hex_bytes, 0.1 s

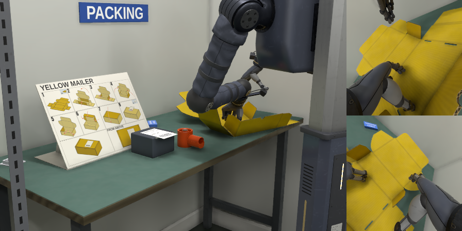R 369 352 1912, 17 97 -17, -74 24 63, 96, tips 15 -36 106, 21 130 107, 4 130 108, -13 131 104, -31 125 83. L 271 472 1747, 1 100 1, 21 1 -98, 90, tips 12 7 123, 24 -98 125, 8 -98 123, -10 -41 65, -21 -39 58. Base. Camera 486, 0 23 97, 100 0 0

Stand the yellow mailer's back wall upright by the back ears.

8067FD82F8408398C2000800800800800800800800800800800800800800800800800800800800800800168800800800800800800800800800800800800800800800800800800
